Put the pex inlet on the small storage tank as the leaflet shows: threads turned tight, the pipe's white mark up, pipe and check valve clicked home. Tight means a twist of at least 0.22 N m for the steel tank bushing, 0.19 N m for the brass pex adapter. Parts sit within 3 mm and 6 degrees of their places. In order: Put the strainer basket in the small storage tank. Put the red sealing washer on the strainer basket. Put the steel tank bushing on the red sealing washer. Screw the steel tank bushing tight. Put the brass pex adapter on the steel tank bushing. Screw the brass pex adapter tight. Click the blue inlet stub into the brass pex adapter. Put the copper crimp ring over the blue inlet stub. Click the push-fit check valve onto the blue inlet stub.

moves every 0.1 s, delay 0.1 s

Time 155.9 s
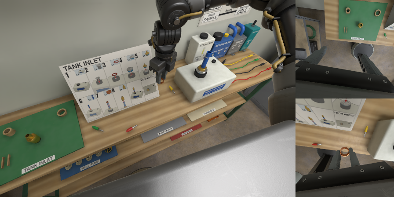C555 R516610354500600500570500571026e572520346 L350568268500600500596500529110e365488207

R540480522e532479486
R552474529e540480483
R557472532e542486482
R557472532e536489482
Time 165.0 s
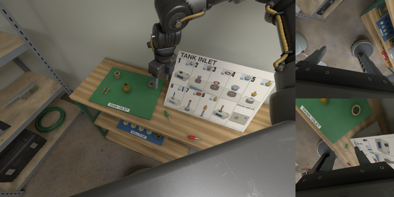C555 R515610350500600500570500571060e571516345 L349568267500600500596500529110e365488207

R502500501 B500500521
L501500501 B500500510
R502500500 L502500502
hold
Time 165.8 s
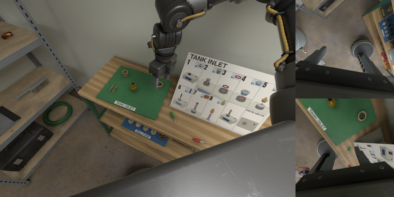C555 R515610350500600500570500571060e571516345 L350568268500600500596500529110e365488207

R480506516
R467510526
R458514533
R453518536
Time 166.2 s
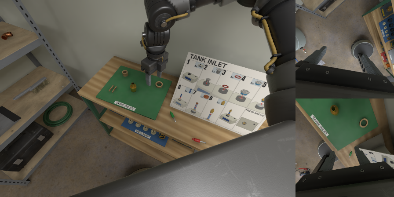C555 R503614359500600499570501571060e558520347 L350568268500600500596500529110e365488207

R452523536e443520500
R455528534
R460533532
R470536524
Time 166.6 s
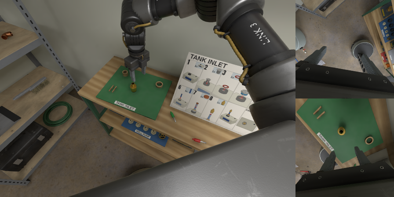C555 R485625373500600499570501571060e535531347 L350568268500600500596500529110e365488207

R480536516
R490530508
R497521503
R500511501
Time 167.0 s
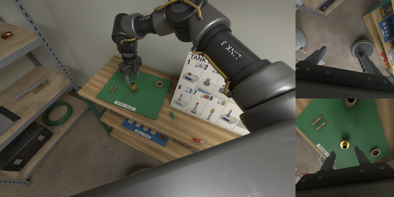C555 R480637377500600499570500571060e527541345 L350568268500600500596500529110e365488207

hold
hold
hold
hold
R500511500
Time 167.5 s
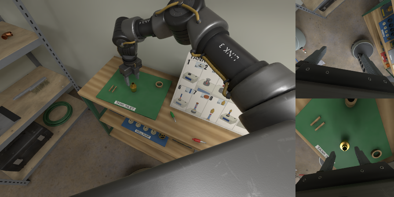C555 R480638377500600500570500571060e527542345 L350568268500600500596500529110e365488207

R500522501
R500529500
R500529501
R500526500
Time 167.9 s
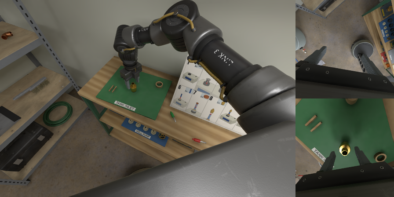C555 R480647377500600499570500571060e525548345 L350568268500600500596500529110e365488207

R500520500
R500512500
hold
hold
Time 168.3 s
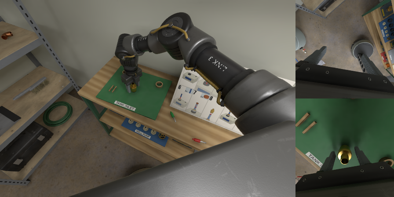C555 R479654378500600500570500571060e523555344 L350568268500600500596500529110e365488207

R500500500500500500469
hold
hold
hold
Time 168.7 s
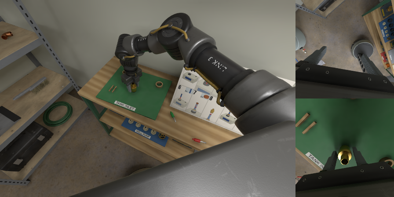C555 R479654378500600500570500571041e523555344 L350568268500600500596500529110e365488207

hold
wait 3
R501487499
R503472498
R511456495
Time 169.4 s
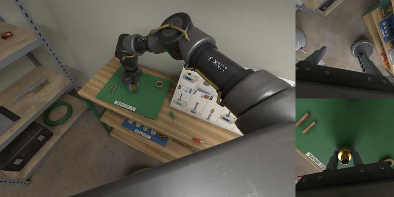C555 R480651377500600500570500571038e525551345 L350568268500600500596500529110e365488207

R520449489
R531448483
R540453478
R547459474
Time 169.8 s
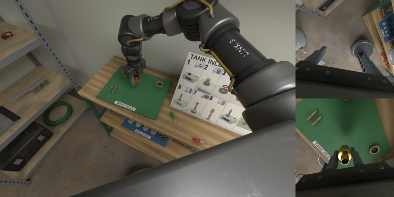C555 R489632372500600501570500571038e543535349 L350568268500600500596500529110e365488207

R550464472e558468500
R550469472
R550473472
R545478474
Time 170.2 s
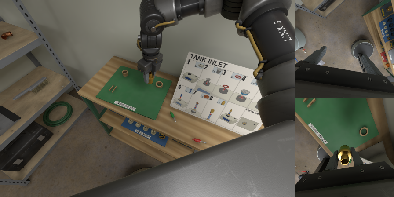C555 R508617361499600501570500571038e566524348 L350568268500600500596500529110e365488207

R539483478
R529488484
R519492489
R510496494
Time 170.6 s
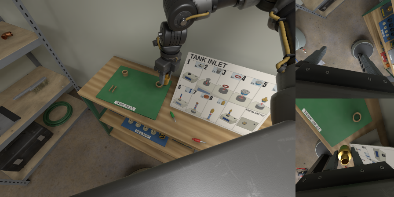C555 R522611353499600500570500571038e579520345 L350568268500600500596500529110e365488207

hold
hold
hold
B500500498
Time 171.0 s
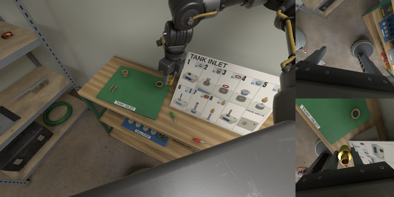C555 R524610352500600500570500571038e581520345 L350568268500600500596500529110e365488207

B500500491
B500500480
R502500500 L501500501 B500500468
B500500458
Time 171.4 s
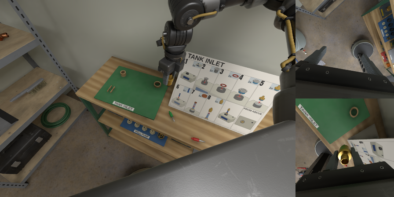C555 R524610352500600500570500571038e583520344 L350568268500600500596500529110e365488210

L502499502 B500500449
B500500442
B500500436
R501499499 B500500429
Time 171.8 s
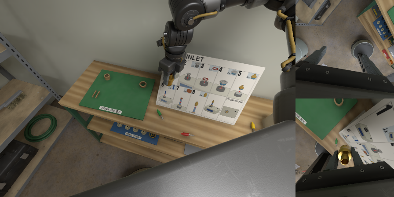C555 R524610352500600500570500571038e584520343 L350568268500600500596500529110e365488211

B500500424
L501499501 B500500422
B500500421
B500500421
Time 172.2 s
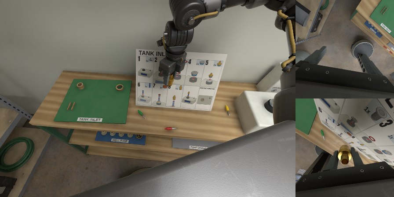C555 R524610352500600500570500571038e585520342 L350568268500600500596500529110e365488212

B500500422
B500500426
B500500431
L500500499 B500500437
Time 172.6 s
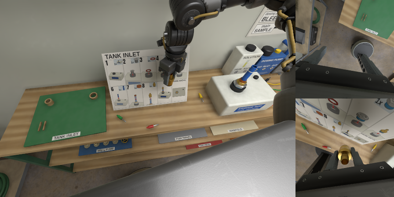C555 R524610352500600500570500571038e581520345 L350568268500600500596500529110e365488208

B500500445
B500500453
B500500462
R499499500 L499500498 B500500472
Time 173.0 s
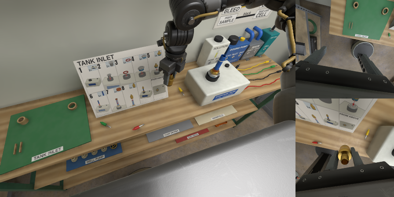C555 R524610352500600500570500571038e582520344 L350568268500600500596500529110e365488209

B500500482
R498499500
L499501498
hold
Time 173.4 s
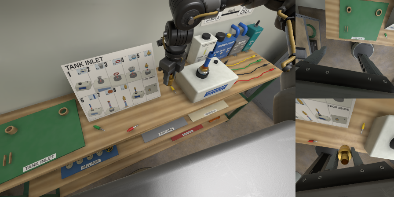C555 R524610352500600500570500571038e580520345 L350568268500600500596500529110e365488207

L500500499
hold
hold
hold
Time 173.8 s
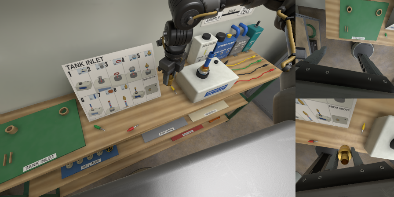C555 R524610352500600500570500571038e581520345 L350568268500600500596500529110e365488207

hold
hold
R511493506e509492495
R523486514e518483489
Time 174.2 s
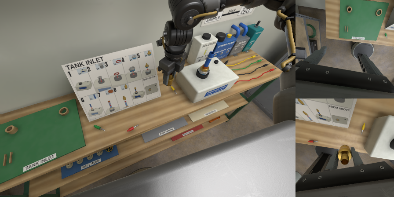C555 R524610352500600500570500571038e582519344 L350568268500600500596500529110e365488207

R537477523e530481484
R546472528e535485482
R551469532e535488481
R552469533e529487481
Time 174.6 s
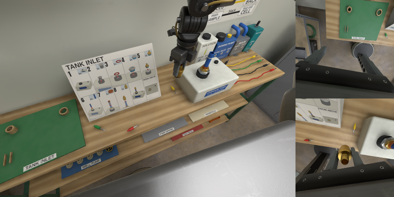C555 R540601362499600499570501571038e595513337 L350568268500600500596500529110e365488207

R552468533e520480481
R552469533e514481483
R551472533e509487488
R548480530e505494493
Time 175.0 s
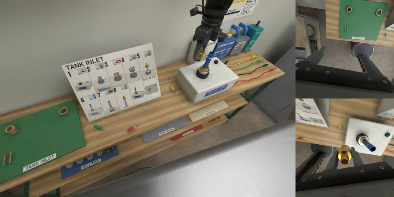C555 R561588375499600499570501571038e602507330 L350568268500600500596500529110e365488207

R541494526e502500499
R531508520e502506503
R517516511
R506517504
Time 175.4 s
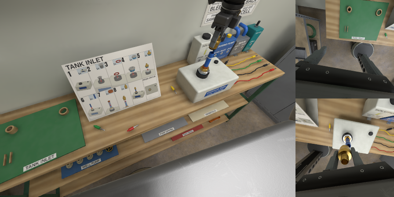C555 R575586384499600499570501571038e603507330 L350568268500600500596500529110e365488207

R501511501
hold
hold
hold
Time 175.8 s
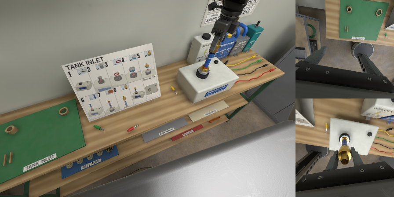C555 R577591385500600499570500571038e604510331 L350568268500600500596500529110e365488207

R499500499
R499502499
R499503499
R500504499
R500505499
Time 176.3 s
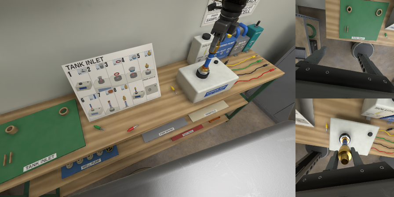C555 R577592385500600499570500571038e604511331 L350568268500600500596500529110e365488207

R500505500
R500505500
R500504500
R500504499
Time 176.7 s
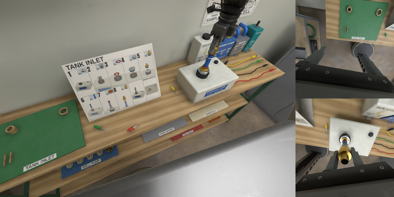C555 R577595385500600499570500571038e605512332 L350568268500600500596500529110e365488207

R500504500
R500505500
R500505500
R500504500
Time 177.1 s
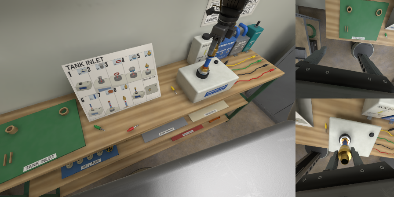C555 R577597385500600499570500571038e605513332 L350568268500600500596500529110e365488207

R500504500
R500504500
R500504499
R500504499
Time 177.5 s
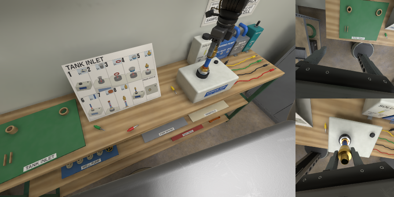C555 R577598385500600500570500571038e605514333 L350568268500600500596500529110e365488207

R500506500
R500507500
R500509500
R501510500
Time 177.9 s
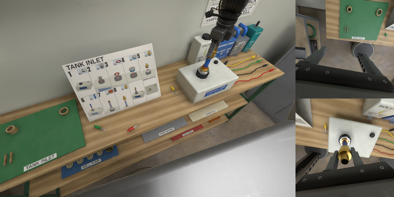C555 R577598385500600500570500571038e605514333 L350568268500600500596500529110e365488208

R501512500
R501513500
R501514500
R500515500
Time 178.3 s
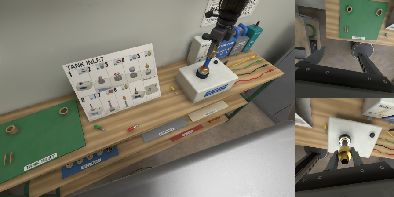C555 R577599386500600500570500571038e605515334 L350568268500600500596500529110e365488208

R501501502500500500500
R501501501
hold
hold
R500501501500500500500
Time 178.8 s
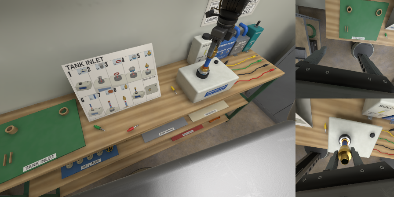C555 R577598385500600500570500571038e606515333 L350568268500600500596500529110e365488207

hold
R500501500
R500500499
R500498499
